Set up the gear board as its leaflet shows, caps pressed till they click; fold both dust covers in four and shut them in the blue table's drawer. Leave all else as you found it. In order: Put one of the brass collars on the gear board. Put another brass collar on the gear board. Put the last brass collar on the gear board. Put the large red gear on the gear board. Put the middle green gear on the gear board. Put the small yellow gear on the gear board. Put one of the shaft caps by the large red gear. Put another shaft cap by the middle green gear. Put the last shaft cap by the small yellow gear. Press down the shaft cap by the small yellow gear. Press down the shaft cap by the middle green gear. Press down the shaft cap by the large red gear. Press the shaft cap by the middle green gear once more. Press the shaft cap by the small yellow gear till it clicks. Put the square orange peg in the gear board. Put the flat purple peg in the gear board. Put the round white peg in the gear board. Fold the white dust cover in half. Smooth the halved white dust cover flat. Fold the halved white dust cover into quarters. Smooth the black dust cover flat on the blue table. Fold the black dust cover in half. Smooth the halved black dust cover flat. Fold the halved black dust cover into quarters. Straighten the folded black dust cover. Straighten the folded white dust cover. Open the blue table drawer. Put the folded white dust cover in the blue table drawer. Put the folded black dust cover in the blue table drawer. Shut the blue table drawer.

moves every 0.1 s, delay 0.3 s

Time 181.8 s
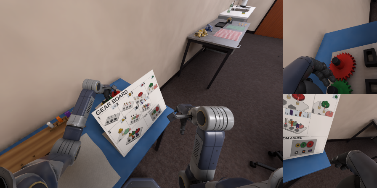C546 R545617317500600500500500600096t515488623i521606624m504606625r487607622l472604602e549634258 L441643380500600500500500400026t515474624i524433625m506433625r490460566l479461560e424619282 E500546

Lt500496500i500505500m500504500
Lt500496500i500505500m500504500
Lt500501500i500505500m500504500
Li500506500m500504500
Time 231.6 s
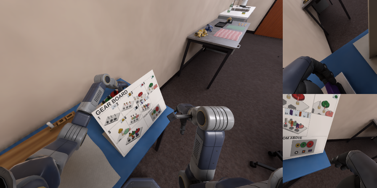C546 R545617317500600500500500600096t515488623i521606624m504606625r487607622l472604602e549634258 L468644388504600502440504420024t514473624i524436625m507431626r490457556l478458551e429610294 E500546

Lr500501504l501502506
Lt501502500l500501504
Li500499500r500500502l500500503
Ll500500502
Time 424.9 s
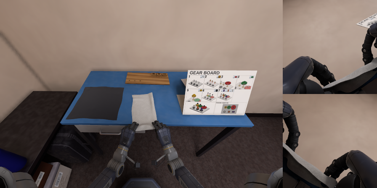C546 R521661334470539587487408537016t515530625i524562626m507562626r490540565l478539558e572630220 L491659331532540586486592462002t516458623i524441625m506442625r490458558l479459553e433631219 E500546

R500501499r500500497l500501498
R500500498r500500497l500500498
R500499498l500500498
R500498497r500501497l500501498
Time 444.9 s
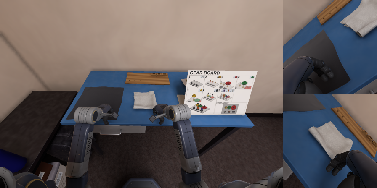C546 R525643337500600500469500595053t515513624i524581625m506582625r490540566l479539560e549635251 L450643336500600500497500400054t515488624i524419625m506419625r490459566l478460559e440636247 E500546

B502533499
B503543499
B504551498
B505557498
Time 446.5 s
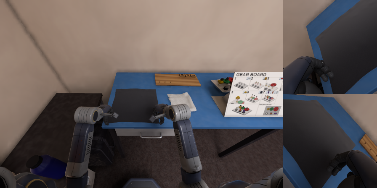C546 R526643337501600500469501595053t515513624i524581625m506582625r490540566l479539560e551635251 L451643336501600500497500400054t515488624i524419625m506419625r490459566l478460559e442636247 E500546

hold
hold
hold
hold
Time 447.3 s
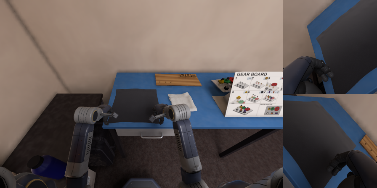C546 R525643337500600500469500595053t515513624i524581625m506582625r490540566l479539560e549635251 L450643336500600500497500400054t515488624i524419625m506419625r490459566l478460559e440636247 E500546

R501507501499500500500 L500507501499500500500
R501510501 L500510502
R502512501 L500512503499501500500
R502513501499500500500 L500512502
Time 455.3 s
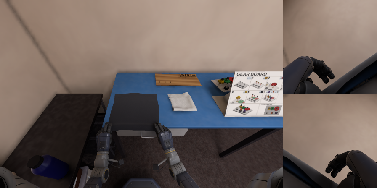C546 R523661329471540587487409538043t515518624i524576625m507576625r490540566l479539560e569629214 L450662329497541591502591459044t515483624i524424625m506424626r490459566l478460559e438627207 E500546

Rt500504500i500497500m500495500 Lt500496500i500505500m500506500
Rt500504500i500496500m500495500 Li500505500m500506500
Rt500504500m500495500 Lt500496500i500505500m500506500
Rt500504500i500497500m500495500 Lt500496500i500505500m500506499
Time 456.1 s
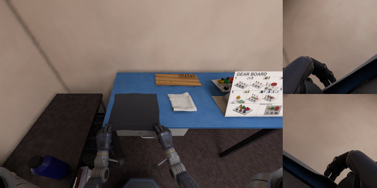C546 R523661329471540587487408538024t515526624i524567625m507565626r490540566l479539560e569629214 L450661329497540591502591460023t515474624i524436626m506436626r490459566l478460559e438627207 E500546

Rt500504500i500497500 Lt499496500i499503499
Rt500504500i500496500 Lt499495500
Rt500504500 Lt500495500
Rt499500500i500497500 Lt500497500
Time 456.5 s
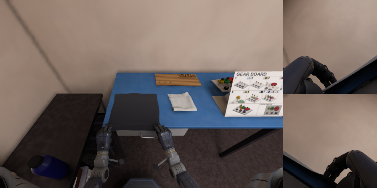C546 R523661330471540587487408538017t515532624i524564625m507564626r490540566l479539560e569629214 L450661329497540592502592460017t515469625i524438626m507437626r490459566l478460559e438627207 E500546

Rt500505498i499497499m499495498r500500499 Lt501494498i499507498m499506498
Rt501511497i499494498m499493498r500500497l500500498 Lt501492497i499508498m499507497r500500498l501500498
Rt501516495i499491497m499491496l501500497 Lr500500497
Rr500500497 Li499508498l500500498
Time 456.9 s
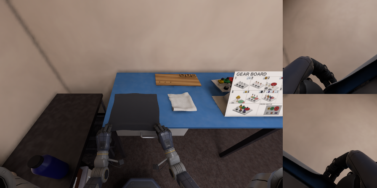C546 R523661330471540587488408538017t515532625i524564626m507564626r490540566l479539560e569629214 L450661329497540591502592460016t515468625i524437626m507437626r490459566l478460559e437627207 E500546

Rr500500497l501501497 Lt501493498m500506498r500500497l500500498
Rr500500497 Lt501493498i499508498m500506498l500500498
R500501499r500500497l500500498 Lt501492498m500507498r500500497l500499498
Rr500500497l500500498 L499502500t501494499m500506498l500499498
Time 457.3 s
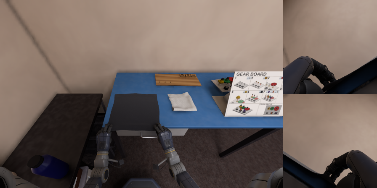C546 R523661330471540587488408538016t515532625i524563625m506563625r490540562l479539556e569629214 L450661329497540592502592460012t515465623i524439626m506438625r490459563l479460556e437627207 E500546

R500500498l500500498 L500501500t500495499i499507498m500505498r499499498
Rr500501498l500501498 L500501500r499499500
R500499497 L500501499t500494498i498507498m499505498r500499500
R500498496r500501498l500501499 L500500498t501493498m499505498
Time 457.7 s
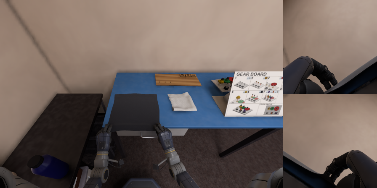C546 R523661329471540587488408538016t515532625i524563625m506562625r490540558l479540553e569629214 L450660329497540591502591460009t515463623i525440626m507440625r490459559l479459554e437627206 E500546

R500496495m500492498r499501499l500501499 L499499497t501493498i498507498m500505498r500499499
R500495495r499501499 L499499497t501494498i499507498m500505498r500499498l500500499
R501498496r500501499 L499499497t501494498m500505498
R501498498r500502499 L500498497t501493497i499507497m499505498r500500498l500499498
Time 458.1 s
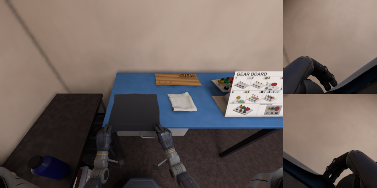C546 R523660328471540587488408538004t516540623i524558624m506559624r490541557l478541551e569629212 L450660328497541591502591460002t515459622i523443625m506442624r490458559l478459554e437626205 E500546

R501498498499500500500t501506498 L500498498
R500498498m499495498 L500499498t501493498r499499498
R500499498t501506498i499496499 L500499498500500501500i499506498
hold
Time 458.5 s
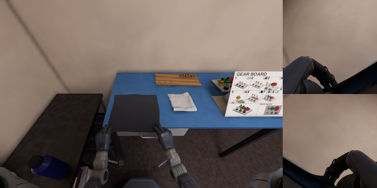C546 R524659327471541587487409539000t516542622i524557624m507558624r490543556l478541551e570628211 L450659327497541591502591459000t515458622i524444625m506444624r490458557l478459552e437626204 E500546

R500499499 L500499499
R500499499t501507498 Lm500505498
hold
hold
Rm500495498
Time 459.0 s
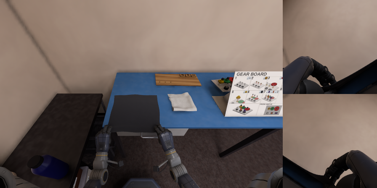C546 R523659327471541587487409539000t515542622i523557624m506557624r490543556l478541551e570628211 L450659327496541591501591459000t516458622i524444625m506444624r489457556l478458551e437626204 E500546

Ri499495499
hold
Rt501507497
Rt501508497m500495498
hold
hold
Lt501493497
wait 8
R501496501499500500500 L499496501498500500500
R501492503497500500500 L499492503496500500500
R501486507493500500500m499495498 L500487506494500499500
R501481510491501500500 L500482509491500499500
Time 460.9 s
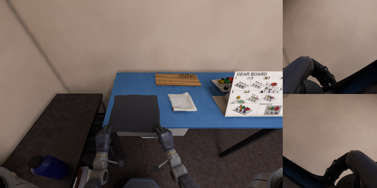C546 R523658327471541586487409539000t515542622i523557625m507557624r490543556l478541551e570627211 L450658327497541591501591459000t516458622i524445625m506444624r489457556l478458551e437625204 E500546

R501480512490501500500 L500480511489500500500
R501481512489500500500 L500480512489500500500
R501481513488500500500i499495498 L500481513489500500500
R501482514488500500500 L500482514489500500500
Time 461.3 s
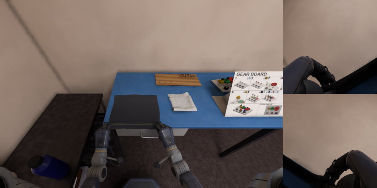C546 R524652331472550582488414549000t515542622i523557625m506556624r490543556l478541551e570627209 L450653330497551586502586449000t516458622i524445625m506444624r489457556l478458551e439624201 E500546

R501483515489500500500 L500483515489500500500
R501483515489500500500 L501483515489500500500
R501484516489500500500 L501483516489500500500e537508525
R501486516489500500500 L500484516488500500500e525509531
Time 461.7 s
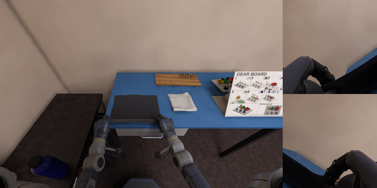C546 R524645336472564571487424564000t515542622i523557625m506556624r490543556l478541551e569628212 L450645336497565576502576435000t516458622i524445625m506444624r489457556l478458551e450627204 E500546

R501487516488500500500 L500486517488500500500e511511534
R500486517488500500500 L499487517489501500500e495513536
R500486517489500499500 L499486517489501500500
R500486517489500499500 L499486518488500500500
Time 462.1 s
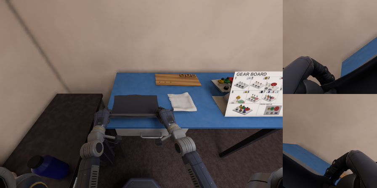C546 R524639343471575559487436576000t515542622i523557625m506556624r490543556l478541551e565633222 L450639343497578563502563422000t516458622i524445625m506444624r489457556l478458551e461631217 E500546

R501487518489501500500 L499487518488499500500
R501488518488501500500 L500488518489500500500
R502490518488500500500 L501490518489500500500
R501492518489500500500 L501492518488500500500
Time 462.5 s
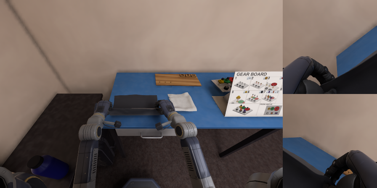C546 R524633352471585544488452587000t515542622i523557625m506556624r490543556l478541551e551636238 L450633351497588547502547412000t516458622i524445625m506444624r489457556l478458551e448636235 E500546

R501496518489500500500 L500496518488500500500
R501500517489500500500 L500500517489500500500
R502504517489500499500 L501504517489500500500
R502508517488500499500 L501507517489500500500
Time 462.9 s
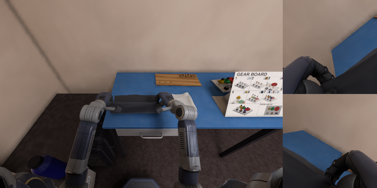C546 R524630358471591530488466593000t515542622i523557625m506556624r490543556l478541551e539633256 L451630358497595532502532405000t516458622i524445625m506444624r489457556l478458551e432633256 E500546

R501510516488500500500 L501510516489500500500
R501512516489500500500 L500513516488501500500e491484528
R502513517489500500500 L500514516488500499500e493483528
R502513516489500500500 L501513517489500499500e497483526
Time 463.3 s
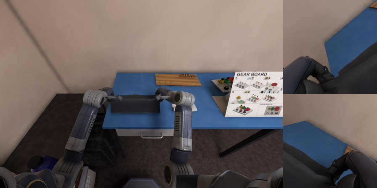C546 R525633366472595512487483598000t515542622i523557625m506556624r490543556l478541551e534628270 L451633365497599516502516401000t516458622i524445625m506444624r489457556l478458551e427626271 E500546

R501512516490501500500 L501513517489500500500
R501512516490501500500 L500513516489500500500
R501512515489500500500 L500513515490500500500
R502511514490500500500 L501512513491501500500
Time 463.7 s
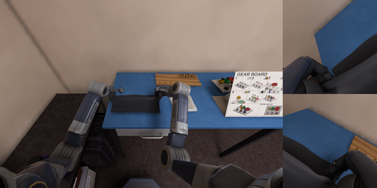C546 R525639372471596496487501599000t515542622i523557625m506556624r490543556l478541551e533621281 L451639372497600497502497400000t516458622i524445625m506444624r489457556l478458551e425619283 E500546

R502508510493500499500 L501509509493501500500
R501504505496500499500 L500505505496500500500
R501501501 L500502501498500500500
hold
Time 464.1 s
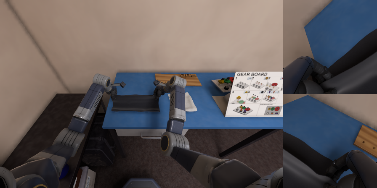C546 R525645378471594481487516598000t515542622i523557625m506556624r490543556l478541551e534614290 L451645378497598482501482402000t516458622i524445625m506444624r489457556l478458551e427612291 E500546

L500500499
hold
hold
hold
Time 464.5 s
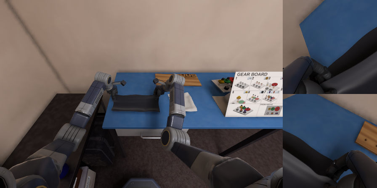C546 R525646379472594478487519597000t515542622i523557625m506556624r490543556l478541551e534613291 L451645379497598479501479402000t516458622i524445625m506444624r489457556l478458551e428611293 E500546

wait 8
R500500500 L500500500
R500502502 L500502502
R501504505 L500503505
R501505507 L500505507501500501500
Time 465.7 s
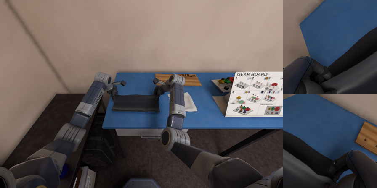C546 R525646379472594478487519597000t515542622i523557625m506556624r490543556l478541551e534613291 L451646379497598479501479402000t516458622i524445625m506444624r489457556l478458551e428611293 E500546

R501506509 L501507508
R501507510 L501507508
R501506511 L500506509
R501506510 L500506510
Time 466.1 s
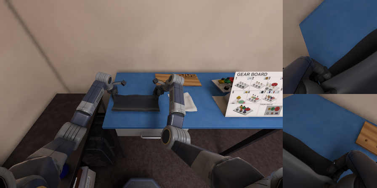C546 R525648382472594478487519597000t515542622i523557625m506556624r490543556l478541551e535611293 L451648382497598479502479402000t516458622i524445625m506444624r489457556l478458551e429609294 E500546

R501505510 L500506509
R501505508 L500505507
R501503506 L500503505
R501501503 L500502503
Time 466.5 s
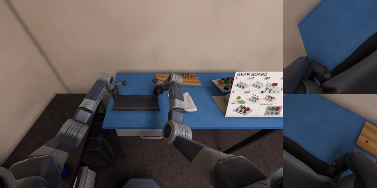C546 R525651387472593478487519597000t515542622i523557625m506556624r490543556l478541551e537607297 L451651386496598479501479402000t516458622i524445625m506444624r489457556l478458551e431607297 E500546

R500499501
hold
hold
hold
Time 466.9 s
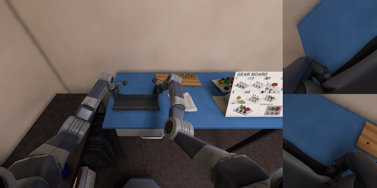C546 R525653390472594478487519597000t515542622i523557625m506556624r490543556l478541551e538605299 L451653389497598479502479402000t516458622i524445625m506444624r489457556l478458551e432605298 E500546

R501500498500500501500
Rt501506498i500496499m500497499r500500501 Lt500495499i499504499m500503499
R501499499t500497500i500503500m500504500r500499502l500499501 Lt499504501i500497500m501496500r500500503l501502502
R501499500501500500500t500486502i501510501m500512501r500499505l501498506 L500499500501500500500t499514502i500488500m501489501r501504506l501502506
R501499501t500482502i501512501m500513501r500498505l501498507 Lt499518502i500486500m500486501r501503508l501502507
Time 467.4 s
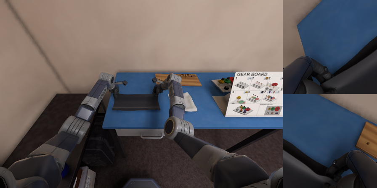C546 R525653390471593478487519597000t515542622i523557625m506556624r490543556l478541551e538605299 L451653389497598480502480402000t516458622i524445625m506444624r489457556l478458551e432605298 E500546

R500499501502500500500 L501498501502500500500
R500498502503500500500i500504500m500504500r500500502l500500503 L501498502503500500500r500499503
R500499502503500500500r500500502 L501498503503500500500t500502500m500499500r500500502l500500501
R500499504504500500500r500500502 L501499504504499500500l500500501
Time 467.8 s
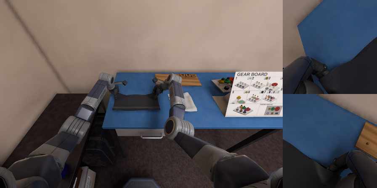C546 R525653391471594479487518598025t515528624i524568626m506568625r490541561l479539557e538605299 L451653389497598481502481402025t515473624i524433625m506432625r490460563l479461558e432606298 E500546

R500499505504500500500r500500502 L501499506504499500500
R500498507504500500500r500500502 L501498507504500500500
R500498508505500500500 L501498507505500500500
R500498507505500500500r500499501 L501498507505500500500
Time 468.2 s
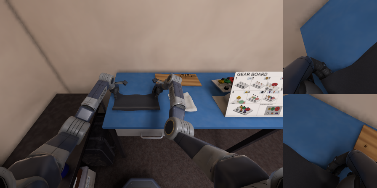C546 R525653393471595484487512598031t515524624i524570626m506570625r490541564l479539559e538606298 L451653392497599486502486401031t515476624i524430625m506430625r490460566l479461559e432606298 E500546

R500498506504500500500 L501498507504500500500
R500498506503500500500 L501498506503500500500
R500499505503500500500 L501499505503500500500
R500499503 L501498504
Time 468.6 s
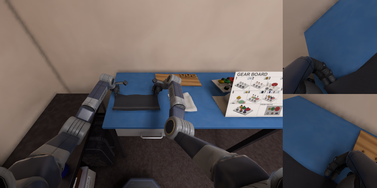C546 R525652397472595490487506599031t515524624i524570626m506570625r490541566l479539559e538605299 L452652396497600492502492400031t515476624i524430625m506430625r491460566l479461560e432606298 E500546

R500498502502500500500 L501498503502500500500
R500498501 L500499501
L500500499
R500499499 L500499499
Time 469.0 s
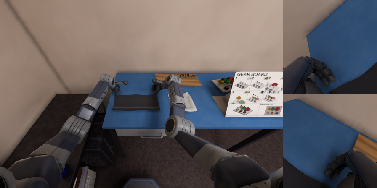C546 R525652400472596494487503599031t515524624i524570626m506570625r490540566l479539559e538604300 L452652399497600496502496400031t515476624i524430625m506430625r491460566l479461560e433605299 E500546

hold
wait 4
R500498498 L501498498
hold
L500499498
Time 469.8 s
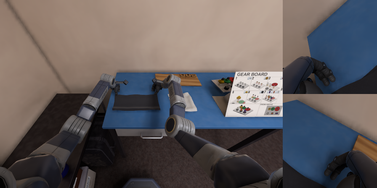C546 R525652400472596494487502599031t515524624i524570626m506570625r490540566l479539559e539604300 L452652399497600496502496400031t515476624i524430625m506430625r491460566l479461560e433605299 E500546

hold
hold
R500499497501501500500 L502498498501502500500
R499498495502502499500 L503498497502505500500
R496497492503504496500 L505497495503509499500
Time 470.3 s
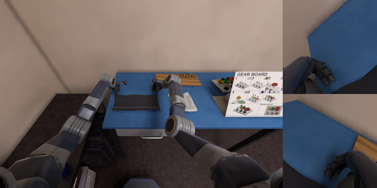C546 R525652400472596494487502599031t515524624i524570626m506570625r490540566l479539559e538604300 L452652399497600496502496400031t515476624i524430625m506430625r491460566l479461560e433605299 E500546

R494496490504506494500 L507497493504512498500
R493496488504507494500 L508497493505514498500
R493496488505508493500 L509497493505515498500
R492497488505508493500 L508497494504515498500
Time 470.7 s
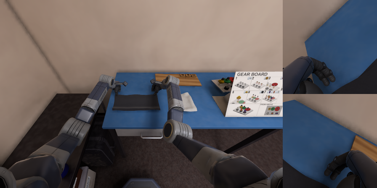C546 R523651398476597500493498600031t515524624i524570626m506570625r490540566l479539559e535610294 L454651398498600501490501401031t515476624i524430625m506430625r491460566l479461560e431608296 E500546

R492497488505508493500 L508498494504515498500e493502496
R492498488505509493500 L506498495504515497500
R491499488504509494500 L506499495504515497500
R491499488504508494500 L505499495504515498500
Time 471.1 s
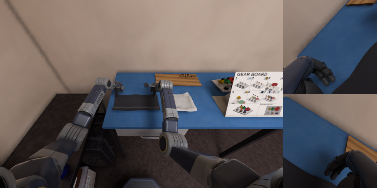C546 R521649394487599510505490599031t515524624i524570626m506570625r490540566l479539559e530617286 L458650396502600508468508406031t515476624i524430625m506430625r491460566l479461560e428611293 E500546

R492499488504508494500 L505499495503516498500
R493502489503508495500 L505499495502516498500
R493505490502507496500e492501492 L505499496503516498500
R494507492501506497500 L504502497503516497500
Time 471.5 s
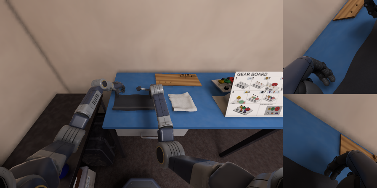C546 R517649389498598518516483597031t515524624i524570626m506570625r490540566l479539559e528620279 L460650394507599512447514417031t515476624i524430625m506430625r491460566l479461560e427611292 E500546

R495509494501505498500 L503506497502515497500
R498510496 L503509498502511498500
R499509497 L502510498501507499500
R500506498 L501508498500504500500
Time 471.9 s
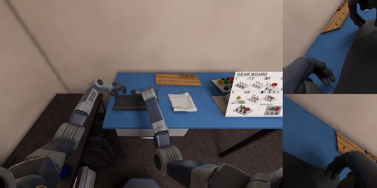C546 R515652386504598520525480595031t515524624i524570626m506570625r490540566l479539559e525622275 L462652393514598513429520432031t515476624i524430625m506430625r491460566l479461560e428609294 E500546

R501504499 L501505498
R501503499
L501502499
hold
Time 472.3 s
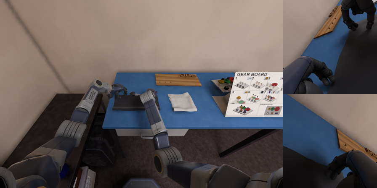C546 R514655386505598520525479595031t515524624i524570626m506570625r490540566l479539559e526622275 L462655393516598513425521437031t515476624i524430625m506430625r491460566l479461560e429608296 E500546

hold
R501503500500499500500t500498500 L500502497500499500500
R501503502500498500500 L499502494500497500500
R501503505500495500500 L498502491500495500500
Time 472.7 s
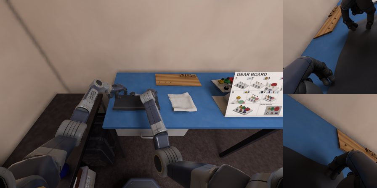C546 R514655386505598520525479595030t515525624i524570626m506570625r490540566l479539559e526622275 L463655394516598513425521437031t515476624i524430625m506430625r491460566l479461560e429607297 E500546

R500503507500493500500t501499501 L497502487500493500500t501502501
R500503507500492500500t501499501 L497502484500492500500t501503501
R499503508500491500500 L498502483500492500500
R499503508500491500500 L499502484500492500500t501505501
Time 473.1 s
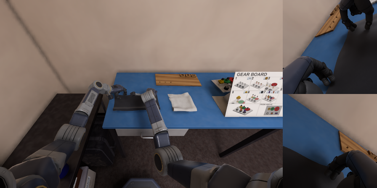C546 R514655388503598520519479596031t514524624i524570626m506570625r490540566l479539559e526621277 L462655391515598515429521433029t514474624i524430625m506430625r491460566l479461560e427613291 E500546

R498503508500491500500 L500502484499492500500
R498503508500491500500 L501502483499492500500t502505501
R497503507501491500500 L501502483500492500500t502505501e499513481
R497503506501491500500 L501502483500492500500
